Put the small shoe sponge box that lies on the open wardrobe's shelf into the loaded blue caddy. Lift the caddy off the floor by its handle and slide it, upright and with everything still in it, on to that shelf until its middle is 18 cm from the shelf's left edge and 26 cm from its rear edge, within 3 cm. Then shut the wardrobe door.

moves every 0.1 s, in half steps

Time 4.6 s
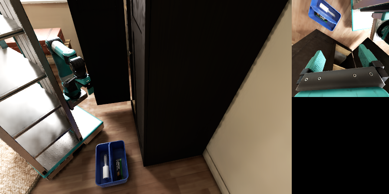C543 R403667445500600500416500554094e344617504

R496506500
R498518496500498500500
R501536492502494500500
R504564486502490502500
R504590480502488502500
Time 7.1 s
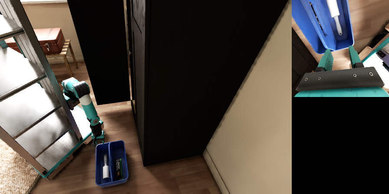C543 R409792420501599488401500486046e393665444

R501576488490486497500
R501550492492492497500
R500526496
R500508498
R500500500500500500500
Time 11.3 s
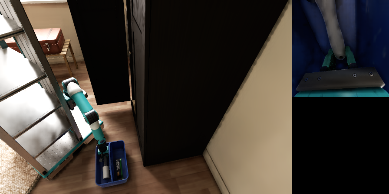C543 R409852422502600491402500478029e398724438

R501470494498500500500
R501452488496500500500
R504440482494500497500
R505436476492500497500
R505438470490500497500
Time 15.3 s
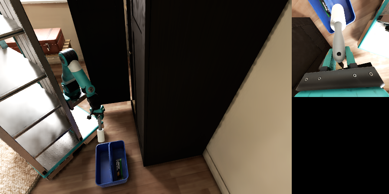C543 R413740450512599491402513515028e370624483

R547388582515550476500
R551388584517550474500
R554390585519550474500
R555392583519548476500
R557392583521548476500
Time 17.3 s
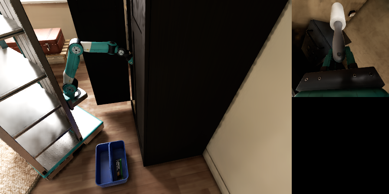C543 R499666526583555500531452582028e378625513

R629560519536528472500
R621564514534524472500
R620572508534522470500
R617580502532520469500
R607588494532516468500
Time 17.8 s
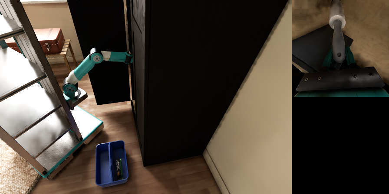C543 R532683530594534495531423555028e406646521

R598594489532514466500
R580590485528512467500
R569588482526510469500
R546570483521506474500
R524550485514504482500
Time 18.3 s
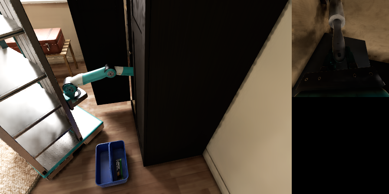C543 R553705527599510491512406532028e425681523

R507526489
hold
hold
R488500499500500498500
hold
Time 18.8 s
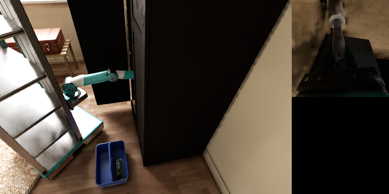C543 R556708526599506490509405529028e427689523

hold
hold
hold
R486498496
R486498496502500498500
hold
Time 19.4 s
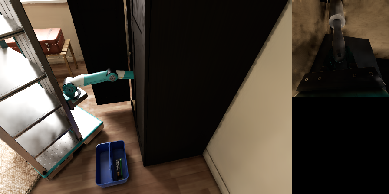C543 R555708526599506490508405529028e427688523

R488502499500500498500
hold
hold
R488500503
R487502505500498498500
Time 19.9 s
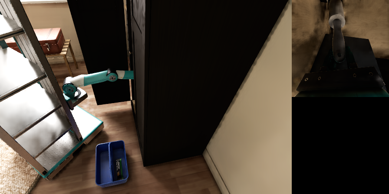C543 R555708526599505490508405529028e427688523

R489502507500494498500
R489502507500494498500
R489502509500494498500
R487504511498492498500
R485502506498490498500
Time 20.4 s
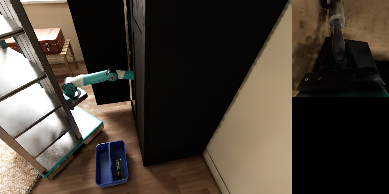C543 R555709528600504496505405530028e427687522

R485500506498490500500
R485500504498488500500
R485498504498488500500
R483496506498486500500
R480496512498486500500
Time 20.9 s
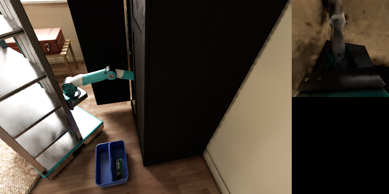C543 R553709530600505508502406533028e426680519

R479494510498486500500
R477494511496486500500
R472490513494486499500
R468490516494486501500
R464488516494486501500
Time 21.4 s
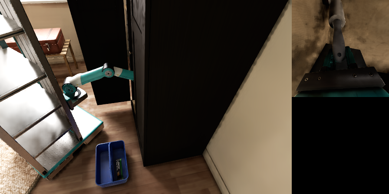C543 R546707534598507520499407537028e424671515

R460488515494486501500
R458488513494486501500
R458488511494486501500
R456488511492486503500
R454488511492488503500
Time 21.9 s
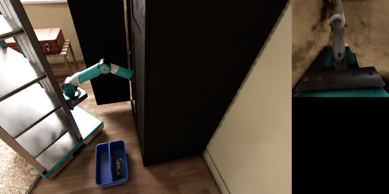C543 R536704537594511531496410544028e418660512

R455486509494490501500
R455488507494490501500
R453486507494490503500
R451488506493490505500
R451490504496490504500
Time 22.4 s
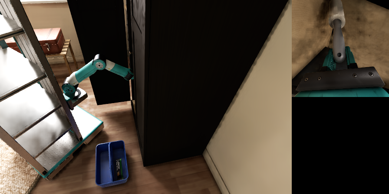C543 R524700538591516539495413549028e412650510

R451494502498492502500
R450496500498494500500
R445498502500494500500
R446500500500494500500
R446500500500494500500
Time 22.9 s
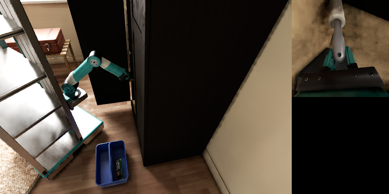C543 R511700538588518544493414550028e405643507

R448500498500492500500
R452500496502490498500
R455498493502488498500
R459496489502488500500
R463484490500494500500
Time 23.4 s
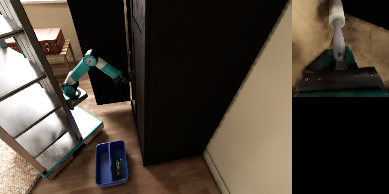C543 R499699536584518552488413549028e400638503

R469474488500502500500
R477460493500508498500
R487456494502512498500
R492462497502510500500
R494472497500508500500
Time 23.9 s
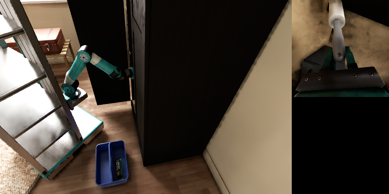C543 R495690534587518546492413549028e391631504

R496486500
R498494502
hold
R498500502502500498500
R498500502
hold
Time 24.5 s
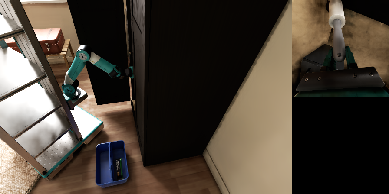C543 R495689534588517545492413549028e389630504

hold
hold
R500500504
hold
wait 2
R507506511507508505500
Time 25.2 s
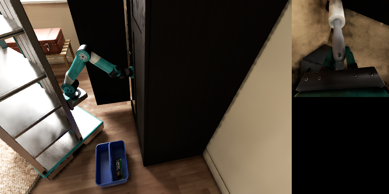C543 R495689534588517545492413549028e389630504

R518512522515516508500
R530520538523526513500
R537524545528532515500
R540524555532534516500
R542526555533534514500
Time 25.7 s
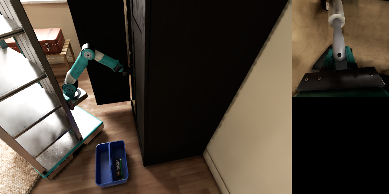C543 R503694543594520528512405531028e393634516

R544524553531530512500
R548524554529524509500
R552522550525520507500
R555522547521516507500
R555520545520512504500
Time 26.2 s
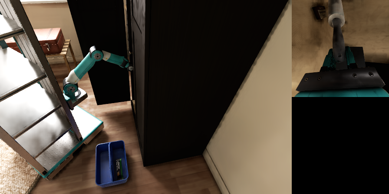C543 R517699556596524513524403504028e402646530

R555518543518510504500
R554516539516508504500
R556518541516508502500
R556518541516508502500
R554520541516506502500
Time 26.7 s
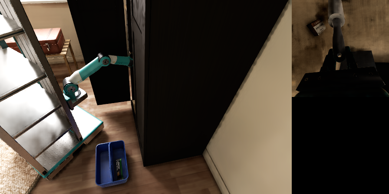C543 R532704567596527508528405488028e412663539

R546522534514506502500
R535528526512506501500
R522534519510504501500
R507540509
R496540500
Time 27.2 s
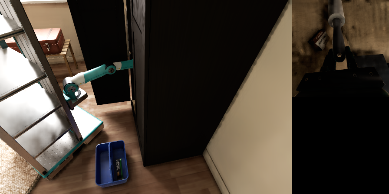C543 R541711573596528507529407479028e419686543

R490536497
R485524490
R475512487
R472502483
R470502482
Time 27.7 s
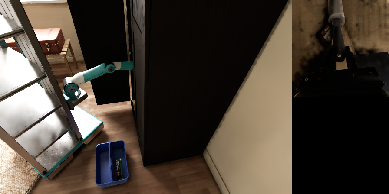C543 R538717571596528507529407479028e418680542

R470500480
R464498478
R459500473500500498500
R453500468
R450500466
